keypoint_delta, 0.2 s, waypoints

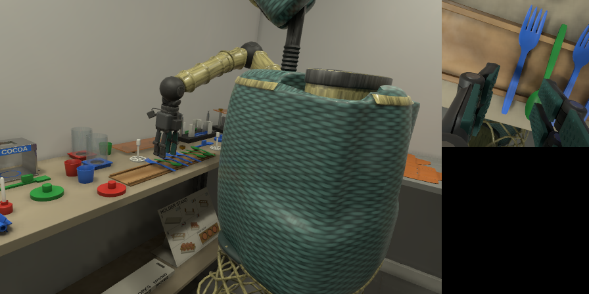R -176 325 1056, -6 100 4, 53 0 85, 46. Base. Camera 404, 3 26 96, 99 -10 0

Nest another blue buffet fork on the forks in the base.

R496512502514500522487500477 B500500500
